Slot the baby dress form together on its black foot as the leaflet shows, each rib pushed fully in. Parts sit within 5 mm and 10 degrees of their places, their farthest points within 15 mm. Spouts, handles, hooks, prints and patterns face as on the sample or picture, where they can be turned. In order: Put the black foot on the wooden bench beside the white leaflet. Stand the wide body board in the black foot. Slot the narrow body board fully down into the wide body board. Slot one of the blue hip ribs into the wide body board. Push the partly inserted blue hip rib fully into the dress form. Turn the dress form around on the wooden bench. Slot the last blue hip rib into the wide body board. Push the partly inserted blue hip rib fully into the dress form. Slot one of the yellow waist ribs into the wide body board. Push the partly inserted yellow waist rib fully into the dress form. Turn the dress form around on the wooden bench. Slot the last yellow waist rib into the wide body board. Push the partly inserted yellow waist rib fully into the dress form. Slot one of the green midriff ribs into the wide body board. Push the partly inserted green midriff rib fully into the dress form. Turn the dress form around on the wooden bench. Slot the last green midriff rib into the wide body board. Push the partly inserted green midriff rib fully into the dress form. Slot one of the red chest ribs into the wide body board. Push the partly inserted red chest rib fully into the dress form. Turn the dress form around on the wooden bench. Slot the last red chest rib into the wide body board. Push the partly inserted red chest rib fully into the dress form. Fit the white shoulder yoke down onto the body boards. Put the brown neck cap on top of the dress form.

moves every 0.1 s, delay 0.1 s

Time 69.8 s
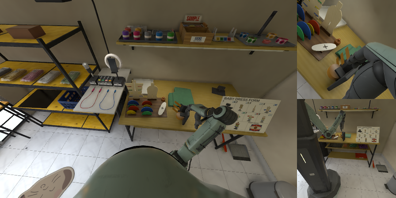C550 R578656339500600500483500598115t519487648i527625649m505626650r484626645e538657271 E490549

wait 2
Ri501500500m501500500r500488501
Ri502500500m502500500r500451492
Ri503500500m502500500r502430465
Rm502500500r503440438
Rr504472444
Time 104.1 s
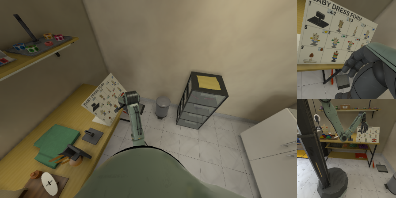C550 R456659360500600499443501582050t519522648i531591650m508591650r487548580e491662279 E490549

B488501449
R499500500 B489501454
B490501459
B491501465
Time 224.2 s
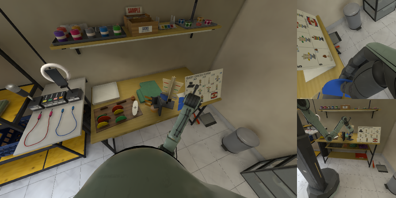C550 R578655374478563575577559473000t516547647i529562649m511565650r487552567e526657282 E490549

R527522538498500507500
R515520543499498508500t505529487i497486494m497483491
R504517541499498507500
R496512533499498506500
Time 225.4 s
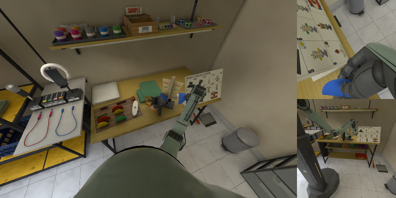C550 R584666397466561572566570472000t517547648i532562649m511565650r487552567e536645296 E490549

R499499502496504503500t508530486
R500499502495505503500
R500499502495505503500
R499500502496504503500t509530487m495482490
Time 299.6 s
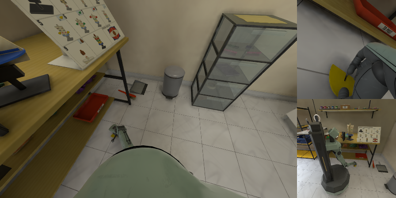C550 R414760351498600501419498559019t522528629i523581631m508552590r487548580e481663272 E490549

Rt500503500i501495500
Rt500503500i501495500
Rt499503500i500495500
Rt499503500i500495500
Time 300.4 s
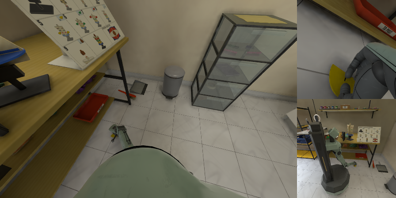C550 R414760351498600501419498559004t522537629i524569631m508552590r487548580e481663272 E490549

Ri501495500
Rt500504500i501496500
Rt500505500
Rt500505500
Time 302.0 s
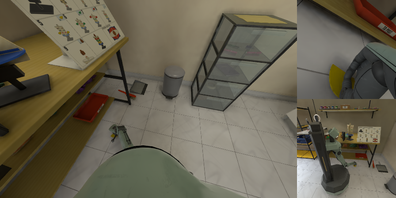C550 R414760351498600501419498559000t522547629i525563631m508552584r487549574e481663272 E490549

R501494500t499477503i497524502m500500506r500499506
Rt499479502m500499504
Ri498513500m500500503
Rt500495499
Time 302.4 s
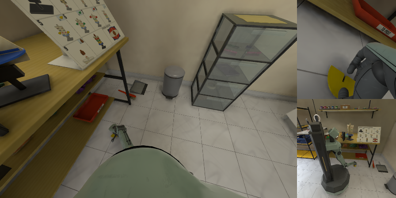C550 R414758351498600501419498559027t521523631i522588633m508552589r487548580e482663271 E490549

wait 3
Rt498496506i499503505
Rt497496506
Ri499502504
hold
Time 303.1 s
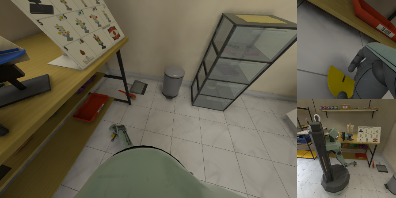C550 R414758351498600501419498559035t519519636i520594637m508552590r487548580e482663271 E490549

Rt500500501
hold
Rt501500500
hold
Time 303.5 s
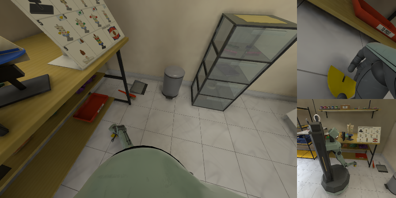C550 R414758351498600501419498559035t520518637i520594638m508552590r487548580e482663271 E490549

hold
R499500500500504500500t502503495i501497495
R497500499500507500500t501504499i501496499m500500499r500500499
R497500499500509500500t500500498i500500498m499500500r500500501
R497500499500510500500t500501500i500499499r501500500
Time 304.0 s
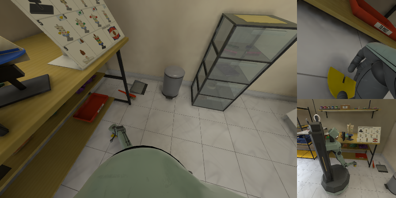C550 R413758351499600501425498566031t521521634i521591636m508552589r487548579e482664270 E490549

R497500498501511500500t500505499i501494498m500500498r500500498
R497500498501511500500t500500499i500499500m501500500r500500499
R497500499500511500500t500503499i500498499m501500499r500500499
R496500499500511500500t501497498i500503499m500500501r500500502
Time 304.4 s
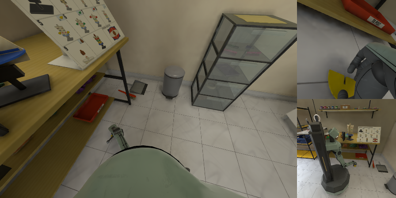C550 R412758351499600501437498578028t520523633i521589634m508552589r487548578e481664267 E490549

R497500499500511500500t501500500i500501500r500500501
R497500499500511500500t501498499i500503500
R497501499500511500500t500499499i500501499m500500501
R497501498500511499500i500501499
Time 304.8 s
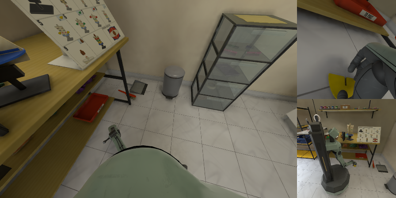C550 R410758350499600502451498587031t521522632i521591633m508552589r487548580e480664266 E490549

R497501499500511499500
R496501499501511500500
R497502499500511500500
R497503498500511500500
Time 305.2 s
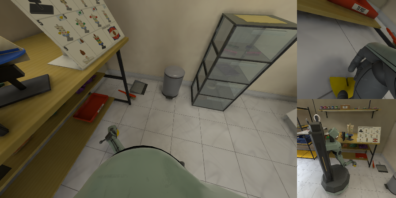C550 R409759350500600502466498594031t521521631i521591633m508552590r487548580e477663266 E490549

R497502499500511500500
R497501498500510500500
R497501499500509500500
R498501499500507500500
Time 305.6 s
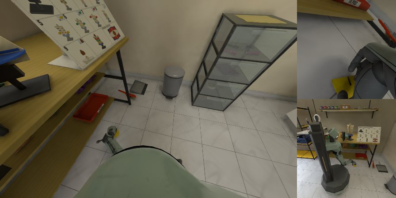C550 R408760349500600502481498598031t521521631i521591633m508552590r487548580e473662267 E490549

R499501500500504500500
hold
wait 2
R501501499
R501503499
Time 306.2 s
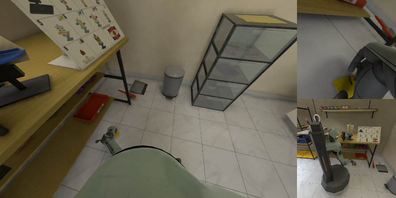C550 R408760349500600502485498599031t521521631i521591633m508552590r487548580e472662267 E490549

R501505499
R500506500
R500506500
R500504500
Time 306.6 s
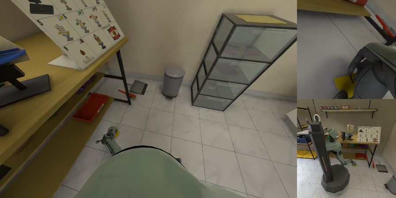C550 R408762349500600502485498599031t521521631i521591633m508552590r487548580e471661268 E490549

R500503500
R500503500
hold
R501502500
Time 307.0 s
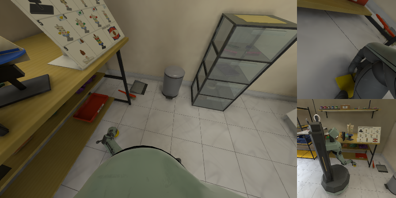C549 R408763349499600502485498599031t521521631i521591633m508552590r487548580e470661269 E490549

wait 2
Rt501503498i501497498
Rt501505498i501495498
hold
Ri500496499
Rt500498501i500499500
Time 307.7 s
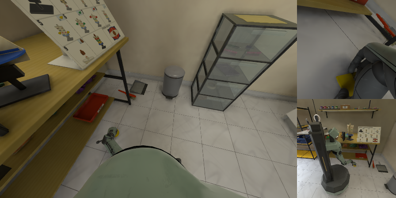C550 R408764349500600502485498599025t522525629i522587631m508552590r487548580e470661269 E490549

Rt499499501i500497499m500500499r500500499
Rt500501501i501496499m500499496r500500496
hold
R500501500t501504498i501495499m500500496r500500496
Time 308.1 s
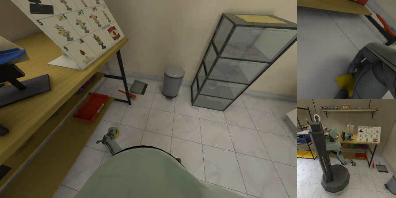C550 R408764349500600502485498599025t522524630i523586630m508551587r487548576e470661269 E490549

Rm500500496r500500497
Rm500500496r500500497
Rm500500496r500500497
Rm500500496r500501497
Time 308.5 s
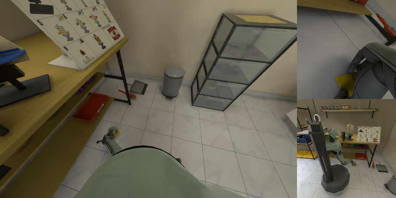C550 R408764349500600502485498599025t522525629i523586631m508552582r487548573e470661269 E490549

hold
Rm500501498r500501498
R500499500
R500497500m500502499r499501499
R500494500
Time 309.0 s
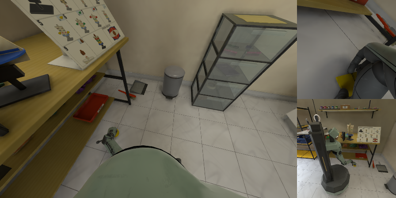C550 R408764349500600502485498599025t523525629i523586631m508553579r487550570e471661269 E490549

R500492500
R500491500t500504499i501495499
R500491499
R500493500i500495499
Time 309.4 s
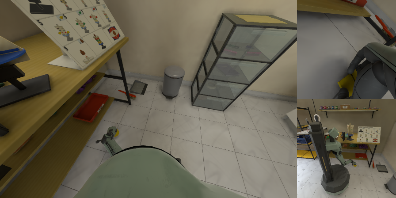C550 R408760349500600502485498599024t523526629i523584631m508554578r486550569e473662267 E490549

hold
Rt500502499i500496498
Rm500499501r501500501
Rt499501499i500497499m500499503r501500502
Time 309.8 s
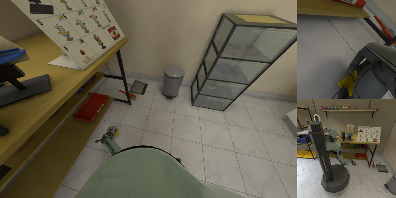C550 R408759349500600502485498599024t523526629i522585631m508554578r486550569e473662266 E490549

R500498500m500499504r500499503
R500494500r500499503
R500492500m500500502
R500492500
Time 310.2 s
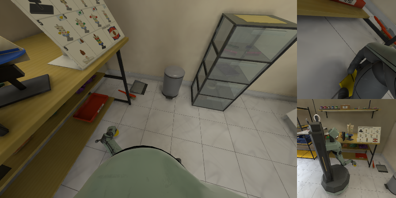C550 R408757349499600502485498599023t522526629i522585631m508553582r486549573e474663266 E490549

R500491500
R500491500
R500491500
R500492500
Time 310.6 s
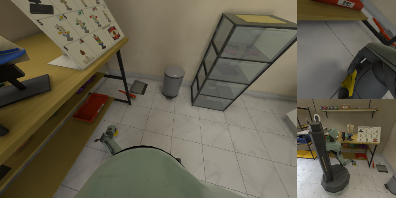C550 R408753349499600502485498599023t522526629i522584631m508553583r487549573e476664264 E490549

R500494500
Rm500500501r500500501
Rt500501500i500502500m500500507r500499506
Rr500499506
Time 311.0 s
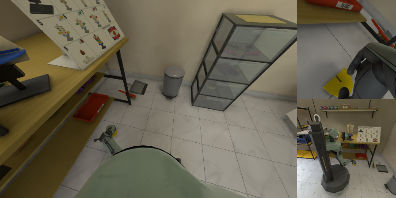C550 R408751349500600502485498599021t522527628i523582630m508553583r487549574e476664264 E490549

hold
Rr500500502
Ri500501500
R500500500500497500500t500496500i499505500
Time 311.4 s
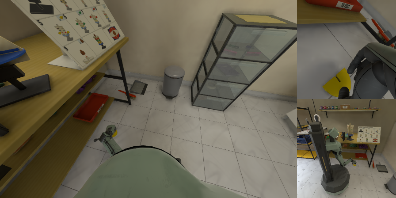C550 R408751349500600502485498599021t522528628i523584630m508553589r487548580e476664264 E490549

R501500501500493500500t499493504i498508504
R501501502500490500500t496492508i498508507
R501501502500488500500i498506506
R501501502500486500500
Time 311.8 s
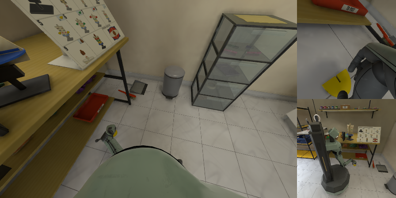C550 R408752349500600502471498596034t519520635i520594637m508553589r487548580e478664263 E490549

R501501502500486501500t499499501
R501502502500486501500
R502502502500486500500t501499500
R501501502500486500500t502499500
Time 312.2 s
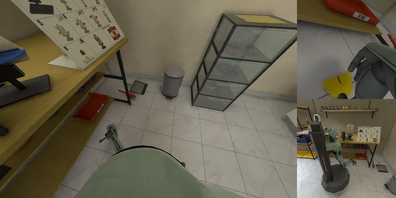C550 R409752350499600502451498587036t518519636i520595637m508553589r487548580e480665264 E490549

R501501502500486500500
R502502502500486500500t501500500
R501501502500486501500
R501501503500486501500
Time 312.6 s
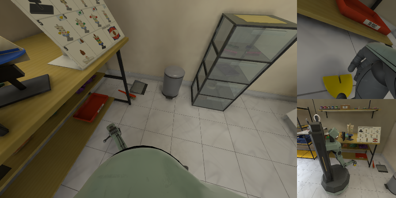C550 R409753351498600502434498575036t520518636i520595637m508553589r487548580e481664267 E490549

R501502502500486500500
R501503502500486500500
R501503502500486500500
R502504502500486500500
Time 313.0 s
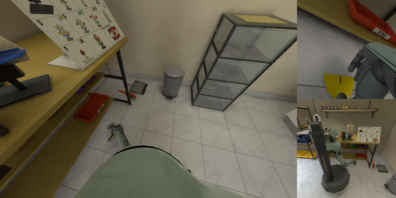C550 R409754352498600501419497559036t520518636i520595637m508553589r487548580e481663271 E490549

R501504502500486500500
R501505502500486500500
R501505502500486500500
R502505502500486500500
